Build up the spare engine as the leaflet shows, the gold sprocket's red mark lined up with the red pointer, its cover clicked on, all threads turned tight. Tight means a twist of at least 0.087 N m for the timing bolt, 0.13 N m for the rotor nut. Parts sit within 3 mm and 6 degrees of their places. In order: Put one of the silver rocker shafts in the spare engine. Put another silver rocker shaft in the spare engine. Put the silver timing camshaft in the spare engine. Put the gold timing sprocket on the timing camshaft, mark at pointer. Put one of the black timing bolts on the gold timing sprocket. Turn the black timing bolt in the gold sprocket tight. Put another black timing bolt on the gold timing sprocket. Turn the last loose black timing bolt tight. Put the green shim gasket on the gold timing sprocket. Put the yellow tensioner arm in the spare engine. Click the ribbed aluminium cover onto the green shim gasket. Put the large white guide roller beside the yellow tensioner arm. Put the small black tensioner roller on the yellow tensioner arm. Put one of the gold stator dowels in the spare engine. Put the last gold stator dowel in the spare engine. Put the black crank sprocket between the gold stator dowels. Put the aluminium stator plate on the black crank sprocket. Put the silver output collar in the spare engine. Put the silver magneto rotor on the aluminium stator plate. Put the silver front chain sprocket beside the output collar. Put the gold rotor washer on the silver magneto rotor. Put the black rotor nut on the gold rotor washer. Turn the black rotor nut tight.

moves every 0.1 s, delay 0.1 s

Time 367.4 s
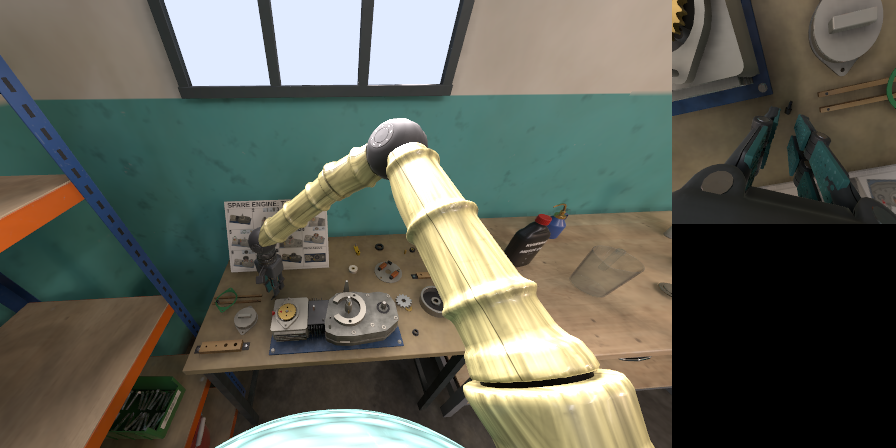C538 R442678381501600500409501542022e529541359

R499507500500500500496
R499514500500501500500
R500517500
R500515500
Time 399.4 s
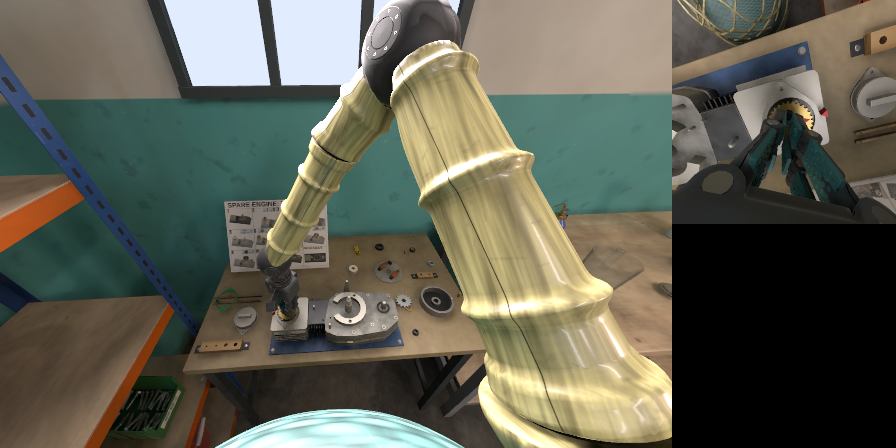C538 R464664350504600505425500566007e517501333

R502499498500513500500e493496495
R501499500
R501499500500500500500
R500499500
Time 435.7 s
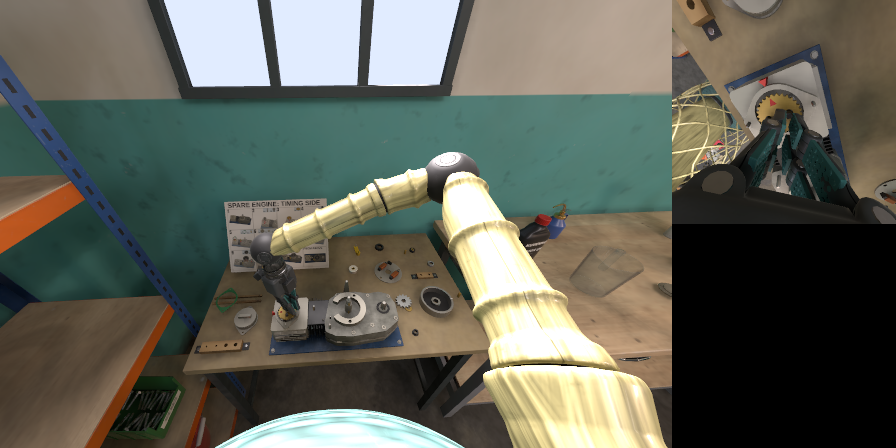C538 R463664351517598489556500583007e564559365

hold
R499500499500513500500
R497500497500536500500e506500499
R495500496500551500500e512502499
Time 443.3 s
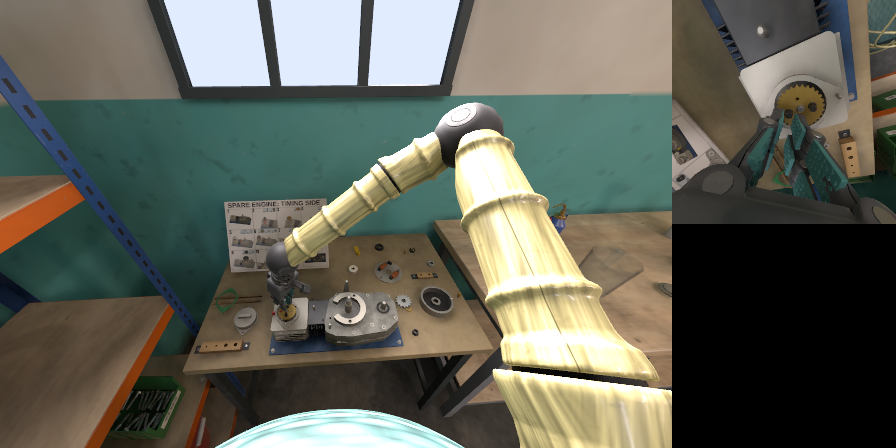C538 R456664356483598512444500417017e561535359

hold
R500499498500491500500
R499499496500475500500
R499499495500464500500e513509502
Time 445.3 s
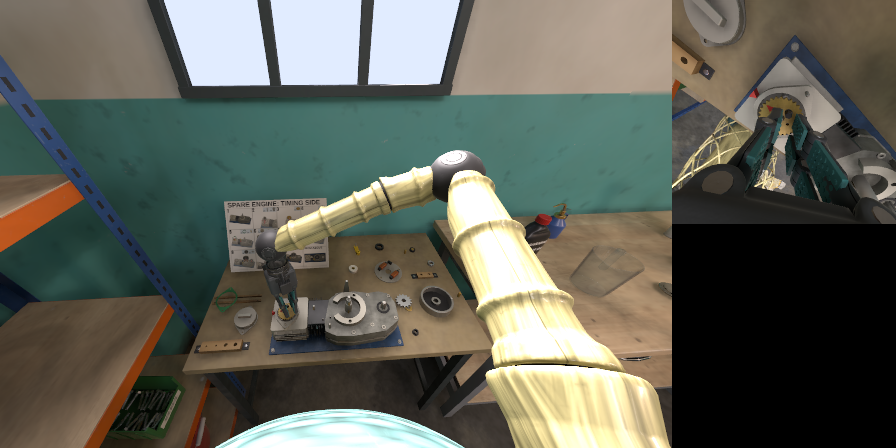C538 R463664351514598485573500568016e565559365

R502501502500474499500
hold
hold
R499500499500509500500
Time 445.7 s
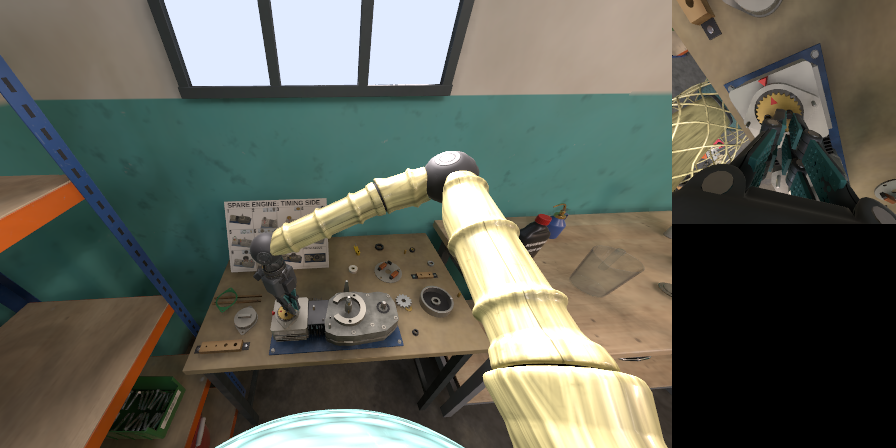C538 R463664351518598488555500583007e563559365

R497500497500531500500e508502500
R494500496500549500500
R493500496500555500500e513500499
R492500498500555500500e514497498
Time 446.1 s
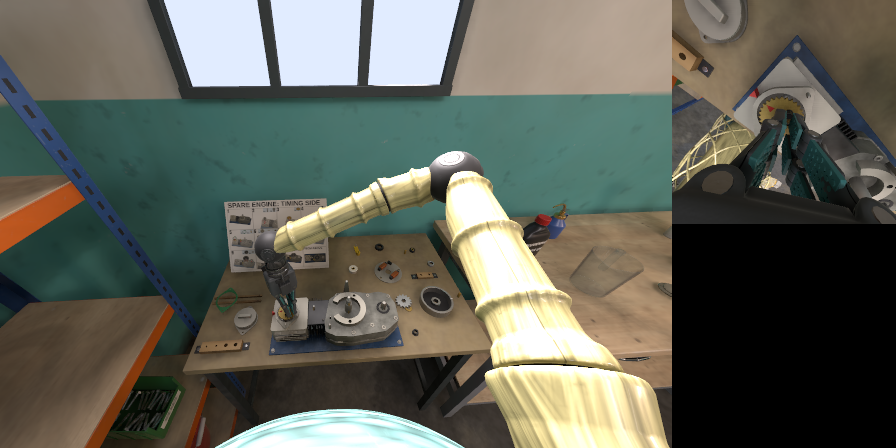C538 R461664350508598480593500536007e567559365

R492500499500552500500e512495498
R492500501500551500500e510490497
R492500502500549500500e507488497
R493500503500547500500e505484496
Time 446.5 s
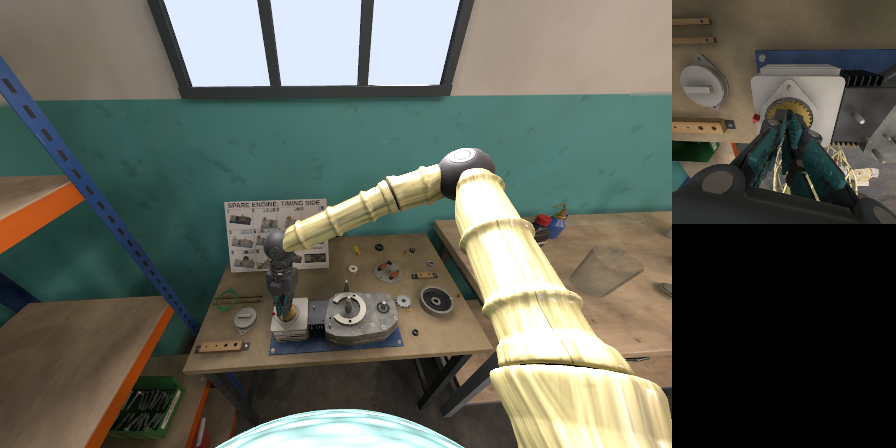C538 R458664350492598481592500461007e571555364

R494500504500546500500e502482496
R495500505500544500500e500482496
R496500505500542500500e497481496
R497500506500541500500e493479495
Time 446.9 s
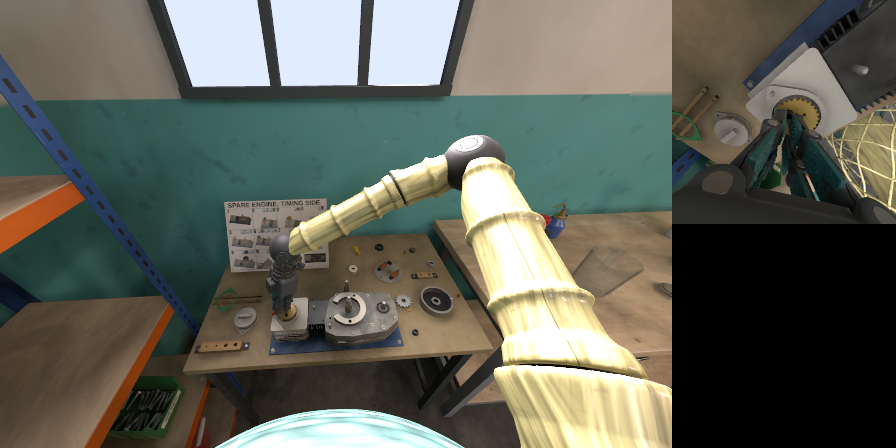C538 R456664352482598490548500412007e570548362

R498499506500540500500e491479495
R499499506500540500500e489480495
R500500506500540500500e487480495
R501499505500540500500e486482495
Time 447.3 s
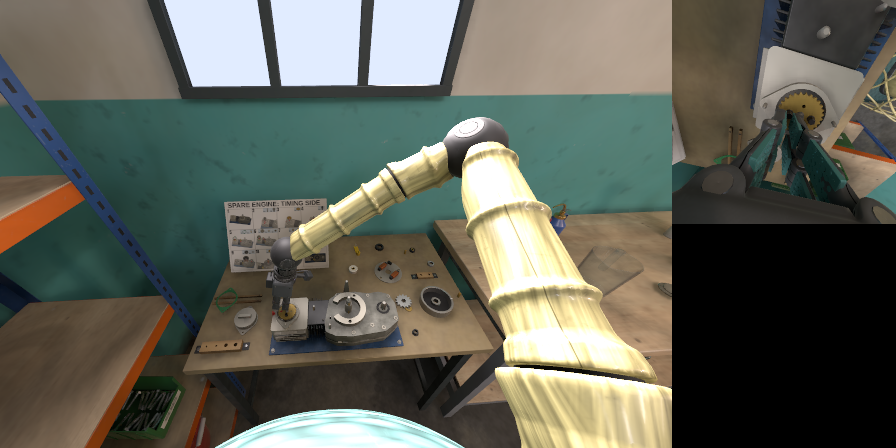C538 R455664354479598502490500401007e566539360

R501500505500540499500e484485496
R502499504500536500500
R501499502500521500500
R500499500500507500500
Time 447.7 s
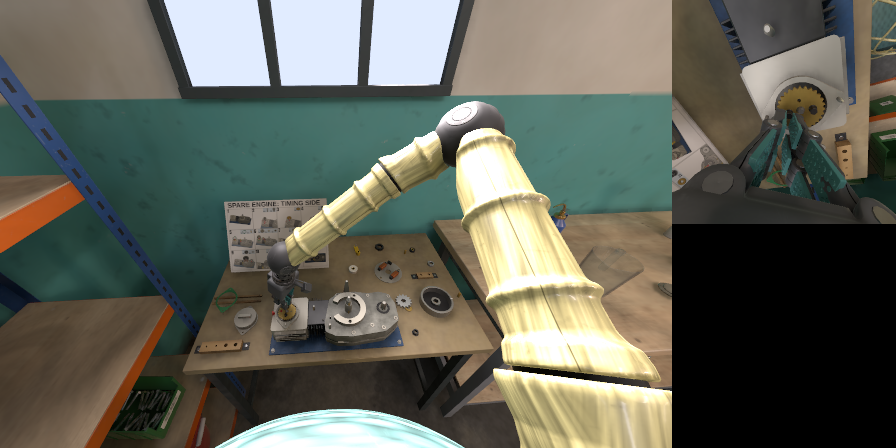C538 R456664356483598512445501416007e561533358

hold
hold
hold
R499500500499500500510
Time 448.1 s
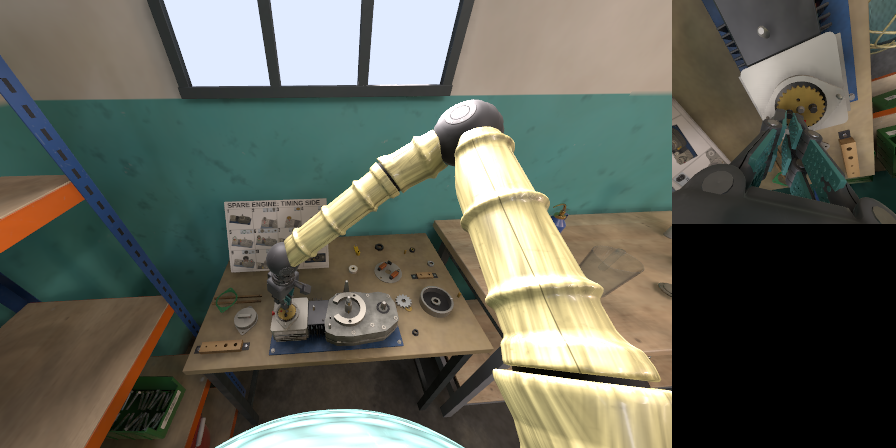C538 R456664356483598512445501417007e560533358

R499500500499500500509
hold
hold
hold
R500499498500490500500
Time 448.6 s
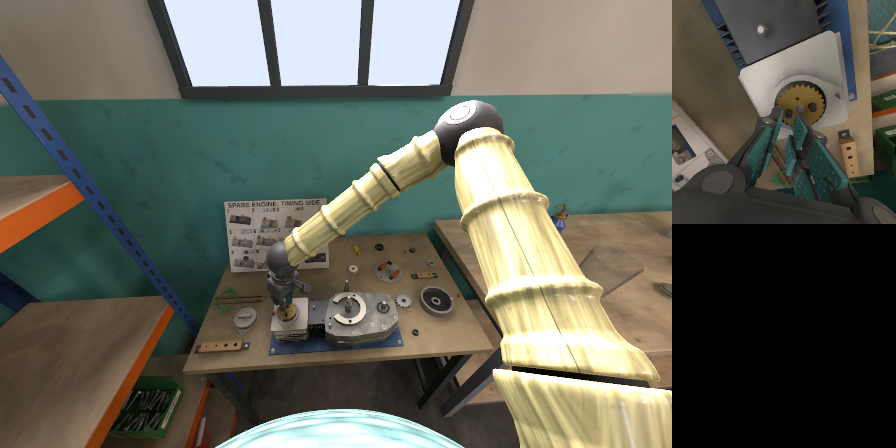C538 R456664356483598511445500417016e561534359

R499499496500474500500e510507502
R499499495500464500500e514511503
R500500495500461500500e514514504
R500499495501460500500e514516504
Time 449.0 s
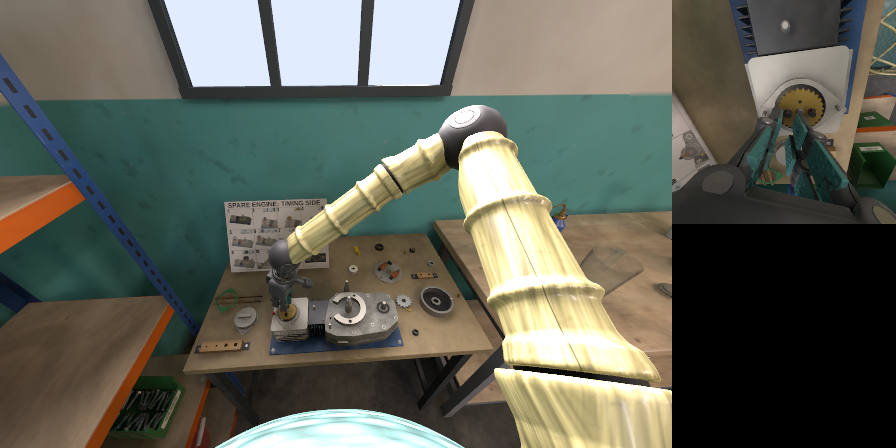C538 R456664354480598504481500402016e565537360

R500499494500460500500e513519505
R501500494500460500500e512521505
R502500495500459500500e510521505
R503501495500459500500e507521505
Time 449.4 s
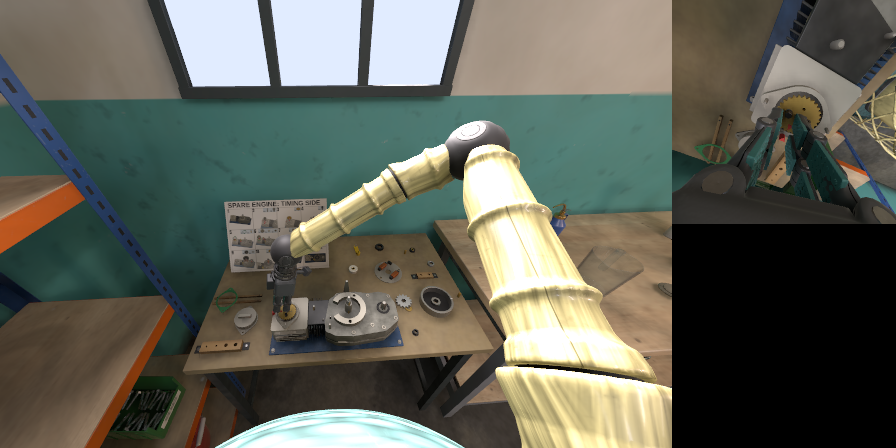C538 R456664352481598492540500408016e571546362

R503500495500457500500e504520505
R505500495500455500500e501518504
R506501496500454500500e498517504
R506500497500453500500e495516504
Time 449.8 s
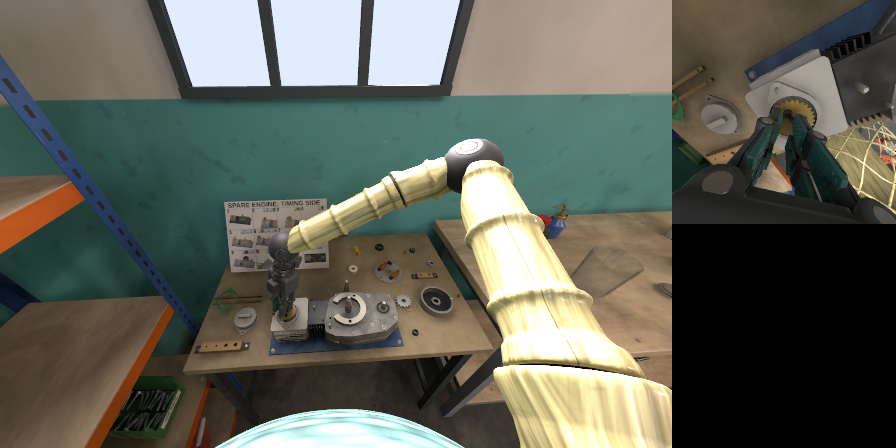C538 R458664350490598482588500452016e571554364

R506500498500451500500e492511503
R506500500500449500500e489509503
R507501500501447499500e488507503
R507501502501446500500e487503502
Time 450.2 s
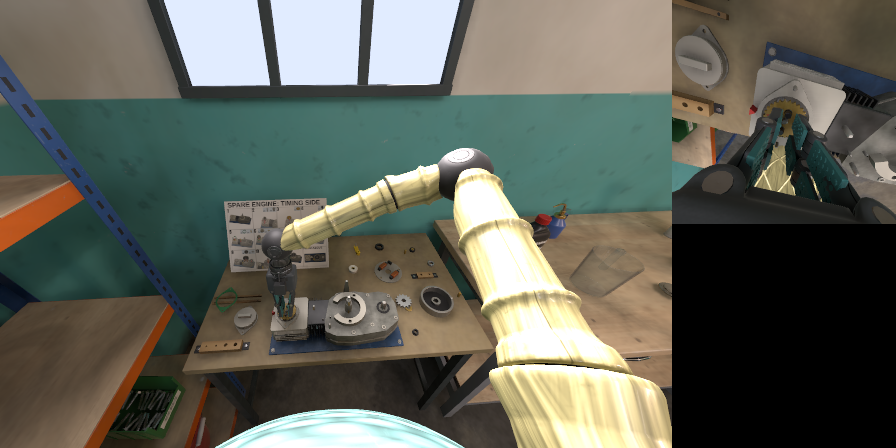C538 R461664349505598480597500525016e568558365

R507501505500444500500e487501501
R505500505500454499484e490501501
R501500502500476499500e493501501
hold
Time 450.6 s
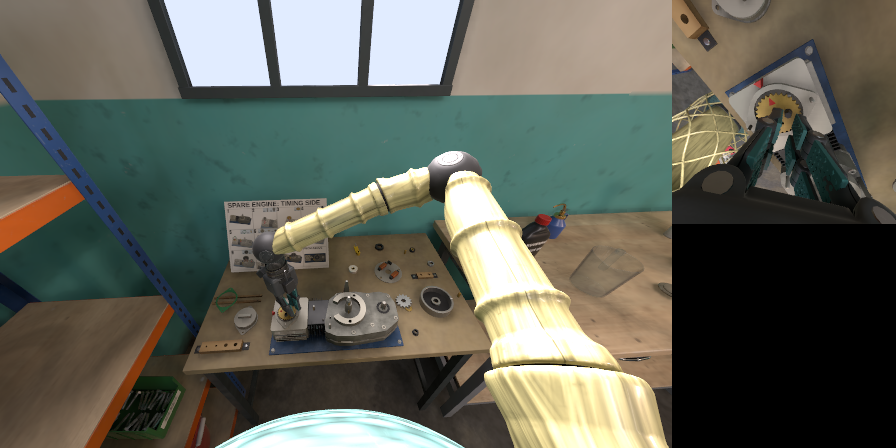C538 R464664351517598488557500582007e564559365

hold
R499500499500511500500
R496500497500534500500e507499499
R494500496500550500500e511500499
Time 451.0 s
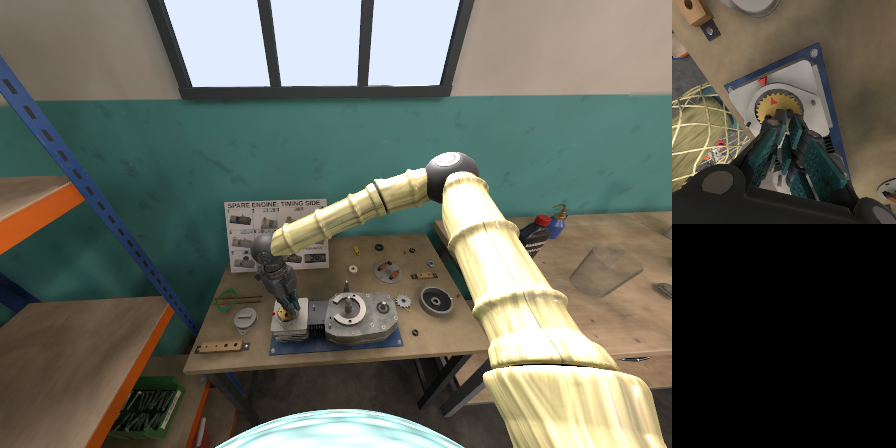C538 R463664351516598486565500576007e564559365

R492500497500555500500e513499499
R492500498501555500500e512495498
R491500500501554500500e511491497
R492500502500552500500e509490497
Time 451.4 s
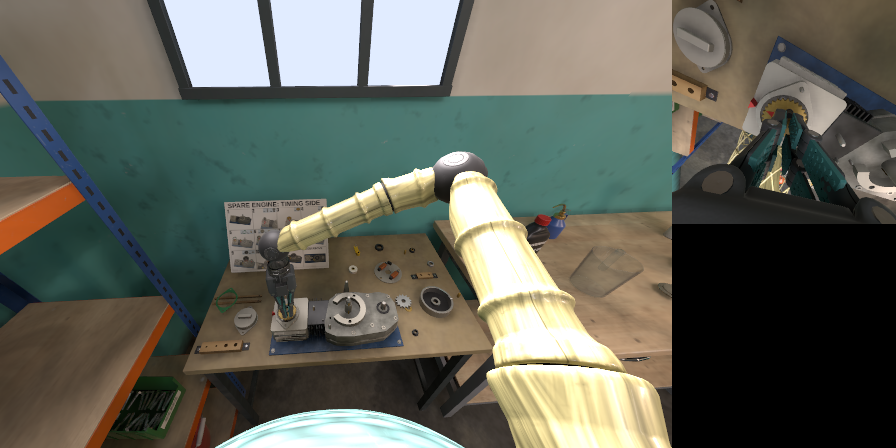C538 R460664349501598479600500505007e569557365

R493500503500549500500e507488497
R494500504501547500500e504484496
R494500504501546500500e501482496
R495500505500545500500e497479495
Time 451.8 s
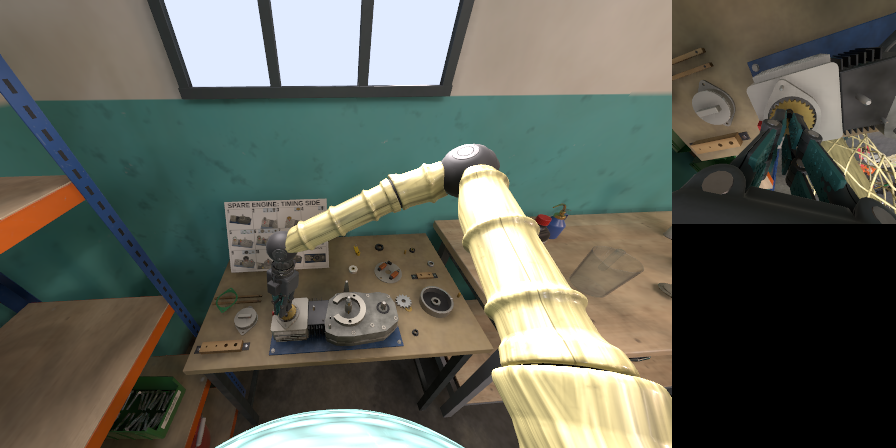C538 R457664350487598484578500438007e571551363

R496500506500544500500e495477495
R497500506500543500500e493478495
R499500506500541500500e489476494
R499500506500540500500e487477494
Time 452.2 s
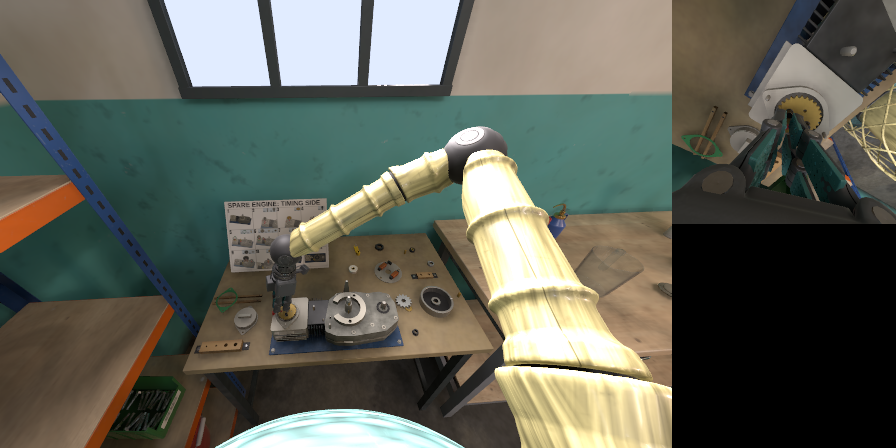C538 R455664353480598495524500403007e568541361

R500500506500540500500e487481495
R501500505500540500500e485482495
R502500505500540500500e486485496
R502500504500533500500
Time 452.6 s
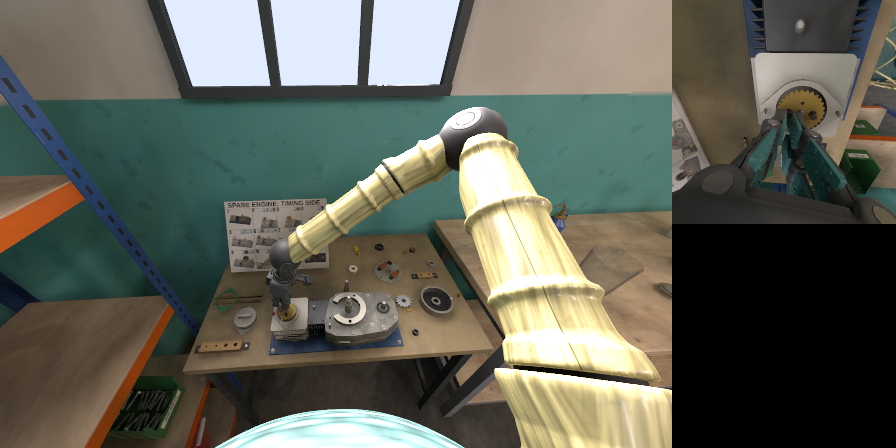C538 R456664355481598508465500406007e562534359

R501500502499518500500
hold
R500500499500501500500
hold
